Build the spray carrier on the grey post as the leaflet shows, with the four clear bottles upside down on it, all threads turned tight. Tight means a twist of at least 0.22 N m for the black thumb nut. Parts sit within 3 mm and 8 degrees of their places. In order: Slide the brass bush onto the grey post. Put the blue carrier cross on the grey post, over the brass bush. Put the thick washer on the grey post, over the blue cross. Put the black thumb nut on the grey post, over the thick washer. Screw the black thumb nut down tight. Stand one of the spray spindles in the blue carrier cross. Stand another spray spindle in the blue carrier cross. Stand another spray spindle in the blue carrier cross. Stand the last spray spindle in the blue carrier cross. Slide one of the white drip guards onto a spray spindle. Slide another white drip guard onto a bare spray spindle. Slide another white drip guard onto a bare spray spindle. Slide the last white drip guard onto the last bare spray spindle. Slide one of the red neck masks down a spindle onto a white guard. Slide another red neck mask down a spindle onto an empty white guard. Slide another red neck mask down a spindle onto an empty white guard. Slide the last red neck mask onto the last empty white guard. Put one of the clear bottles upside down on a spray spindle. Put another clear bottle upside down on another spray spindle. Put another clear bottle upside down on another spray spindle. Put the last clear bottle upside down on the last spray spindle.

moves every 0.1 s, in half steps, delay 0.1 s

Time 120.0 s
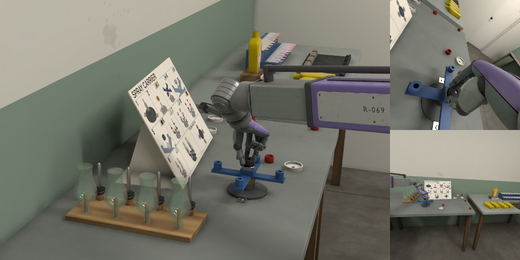C520 R534662637500600500565500576022t512529621i524561622m505569623r492528567l483531558e537607595

hold
R505500496500484500500t499501499i499500499m500501500l500499501
R504498498500462500500t499500499i499500499m500502500
R501498498500432500500t499496499i499504500m500506500r500500501l500500502
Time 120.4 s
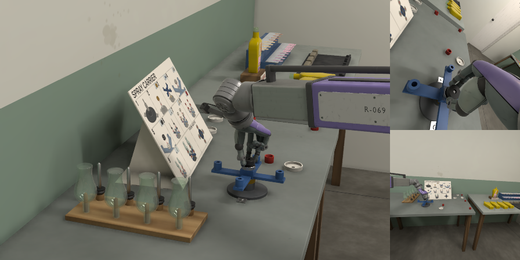C520 R535662636500600500562500579027t513526621i524565622m505570623r492529569l483530559e538607594

R501498498500408500500t500493500i499509501m501506500r500501503l500500503
R500498497500392500500t501493501i499510501r499502505l500501508
R500498497499386502500t502496501i500507500m501501500r499502505l500501506
R500498497499386502500t502500501i500502500m501499500r499502504
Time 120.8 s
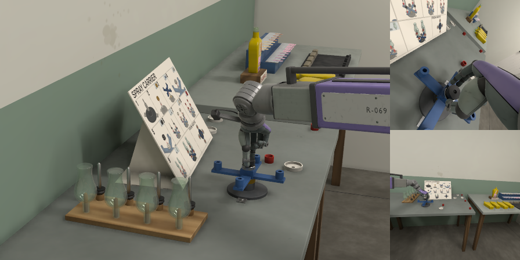C520 R535662636501600499513500599040t513520621i523572623m506576623r492530572l483530562e551607590

R501498498500388503500r500501503l500501503
R503496500500390503500
R503496500500388503500l500501503
R500496500500386503500r500500501
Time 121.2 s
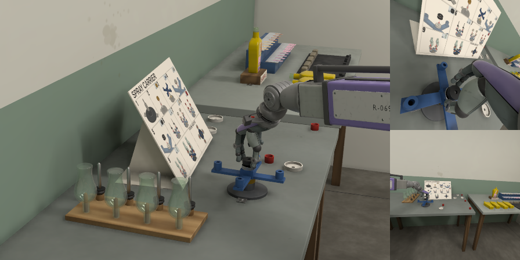C520 R534662635502600499436502577040t515520622i523575623m507576623r491531577l483531567e569606598

R500496500502386504500l500501502
R500496500500386503500t500503500i500497500m500496500l500501503
R503498500499386504500t500505500i500496500m500495500
R503498500498392503500i500496500m500495500
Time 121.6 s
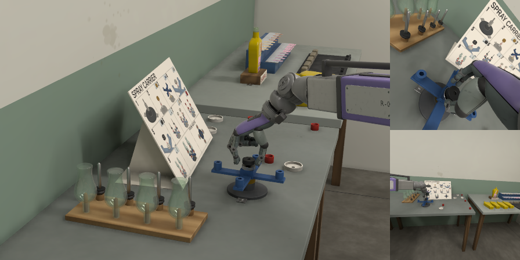C520 R534662635502600500401502514038t515521622i523573623m507574623r491532578l482532570e572607615

R502496501498406503500t500499500i500496500m500495500l500500501
R500496500499434502500t500498500i500496500m500495500
R499498502499466502500i500496500m500495500
R500498500500488500500i500496500m500495500
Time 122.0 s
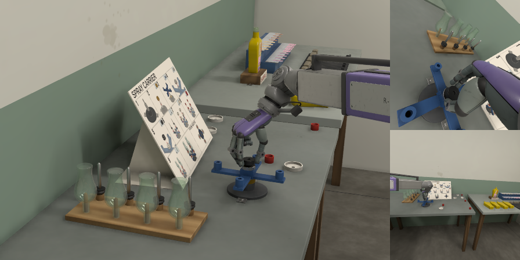C520 R535662635501600500407501463033t515521622i523569623m507568623r491532579l482532570e569607626

Ri500496500m500495500
Ri500495500m500495500
R500498500500504500500i500495500m500500499
R500498500500528500500i500495499m500500499
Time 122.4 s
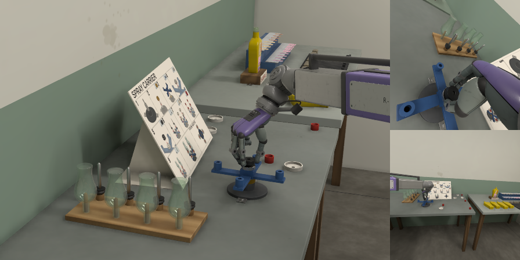C520 R535662635501600500409501458029t515520622i523564623m507564623r491532579l482532570e568607628

R500500500502558501500t500504499i501500500m500497499
R500500500502588501500t500509498i500498500m499494499r500499498l500500499
R502498501502606501500t501513497i499496499m499492498r500499496l501499497
R502498501501618498500t501514497i498494499m499491497l502499496
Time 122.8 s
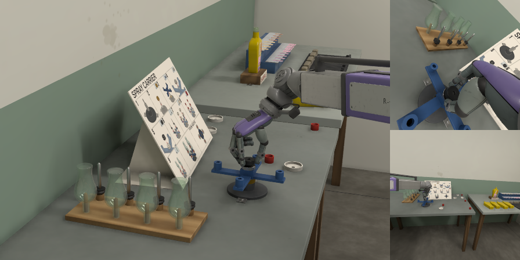C520 R534662635501600500401501489027t515521622i524562623m507564623r491532579l482532570e572607620

R500498503503620500500t503513498r500499496l502499496
R500498503503616500500t506512498m500489496r500499496l502500496
R500496500504612501500t509512498i499493498r500499496l501499496
R502496501503610500500m499489496r500499496l501499496
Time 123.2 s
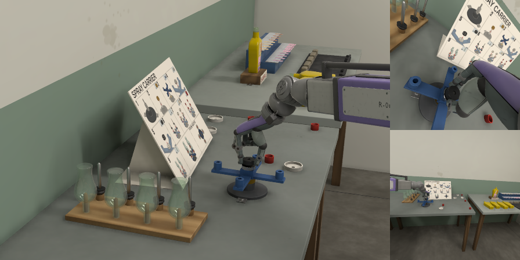C520 R534662636501600498427502568025t513524622i523561623m507565624r491530574l484531564e568606597

R503498502503610500500t505511497i499496499m499489496r500499496l500499496
R508498503501614498500t502508498r500499496
R512498504502618497500t499506498i500499500r500499496l500500498
R513498502502622497500i500501500m498486495r500499496l501501498
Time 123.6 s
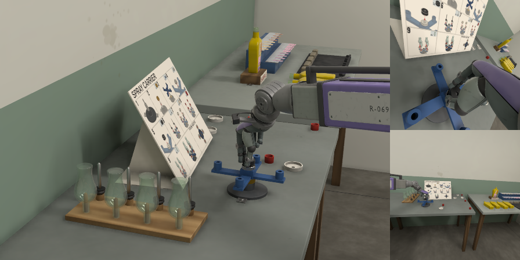C520 R533662636499600499490501599021t517528621i523559622m508568625r492529570l483530560e554606590

R512498501502622497500i499497500m498484494r500500496
R510498497501620496500t499506499m498486495r500500496l500501499
R511498495498622496500t500505499r500500496l500501499
R506498495500622497500i499495499m499485494
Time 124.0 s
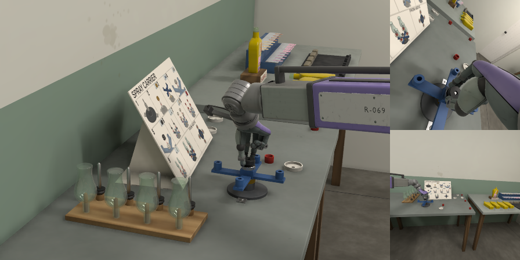C520 R535662637499600501563500578024t515526621i524562623m507567624r492529566l484531557e536607596

R505498494497622498500m499487495
R504498491497612498500t503505499i499498500m499493498r500500499
R504498488497598498500t500499500i500502501m499499500r500500501l500500501
R501496488497568498500i500502500m500501500
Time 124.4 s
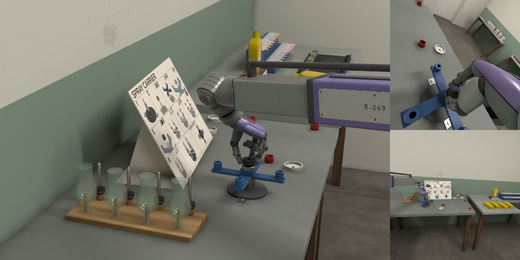C520 R536662637499600501598500521024t515525622i524561623m507567624r492528565l483531556e527607609

R499498494497534498500t500499500m500501500
Rt500499500i499500500m500500499
Rt500498500i499500500m500500499
Rt500495500i499505500m499504499r500500501l500500501
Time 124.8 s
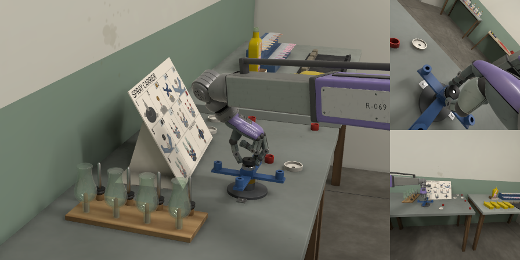C520 R536662636501600501600499491029t515524622i525565623m507570625r492528566l483531557e524608616

Rt500493500i499512499m499509498r500501506l500500506
Rt500495500i498513498m499507498l500500509
R501498498499482502500t500498500i498509498m500503499r500501505l499500505
R501498498499454502500t501501500i500502500m500499500r500501503l499501507
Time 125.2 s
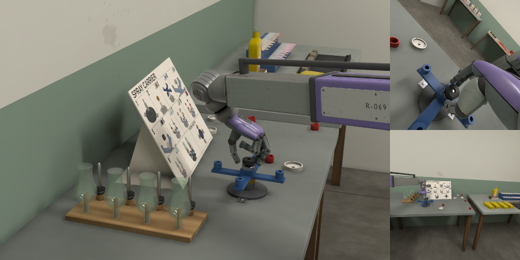C520 R535662636501600500600499492044t514518622i524576622m506577623r492529572l483531563e524608616

R500498500500422500500t501502500i500498501m500498500r499501503l499501506
R498498499500396500500l500501502
R498498499500382500500m500499500r499501503l500501502
R500498500500378500500t500499500i501500500m500501500r500501502l501501503
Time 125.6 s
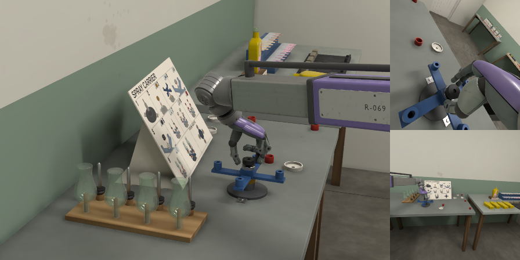C520 R535662636500600499594500535042t515519622i523576623m506576623r491530575l482532568e528608606

R500498500502376501500t500503500i500497500m500497500r500501502
R498498499502376501500t500504500i500495500m500496500
R500496497502386501500l500500501
R500496497502402501500t500504500i500495500m500496500
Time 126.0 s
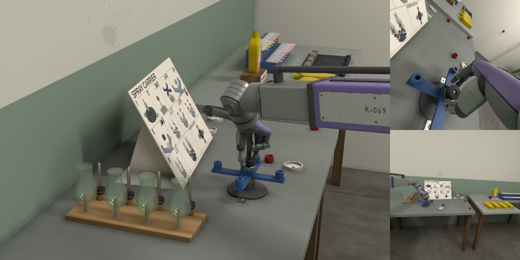C520 R535662636501600499540501592038t515521622i524573623m506574623r491532578l482532570e544607592

R501498498502434501500t500503500i500495500m500496500
R500498500500466503500t500503500i500495500m500496500
R500498500500490503500t500503500i500495500m500496500
Rt500499500i500495500m500496500
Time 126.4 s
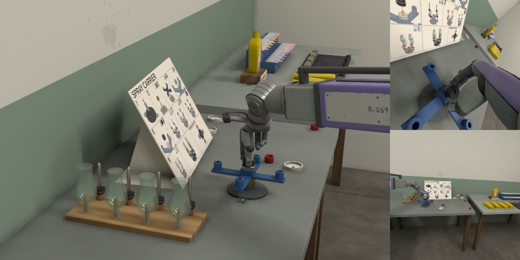C520 R535662636501600500492500600029t515524622i524567623m506569623r491532578l482532570e555606590

Ri500495499m500501500
Rt500502500i500499500m500499500
Rt501517495i499492498m500492497r500499497l501500499
R501500498500506500500t502528490i498487496m499486494r500499496l501499496
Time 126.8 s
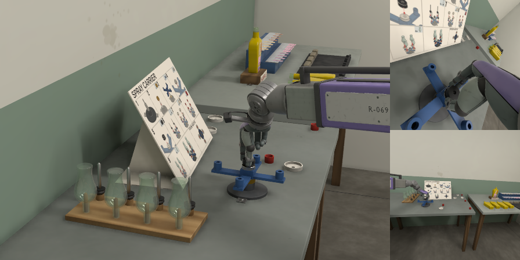C520 R535661636500600500492500600027t515524622i524564623m506568623r491532578l482532570e556606590

R503500500500524500500t502524492m499488496l502499496
R503500500500544500500t503526490i498487496m499486495r500499496l502499496
R503498500500558500500t504528489i498486496m499485494r500499496l502500496
R504498501500562500500t507531487i497485496m499482493r500499496l501499496
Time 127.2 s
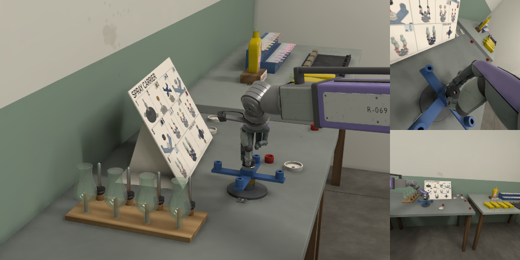C520 R534662636500600500510500599023t512527621i524562622m506568623r491530575l483531565e553607589

R506498499500562500500t510534484i497484495m499479491r500499496l501499496
R508500499498562499500t513536483m499477490r500499496l500499496
R508500499500564497500t516536483r500499496
R508498499500560497500t518535483m498476489r500499496l500500498
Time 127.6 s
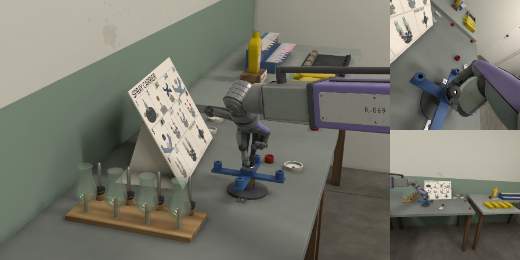C520 R534662636500600500547500588021t505528620i526559622m508569623r492529570l484530560e543607592

R510498497498540499500t521535483r500499496l500501498
R511498495498520499500t516536482i495485495m496471487r500500496
hold
Rt506535483m496475490r500500497
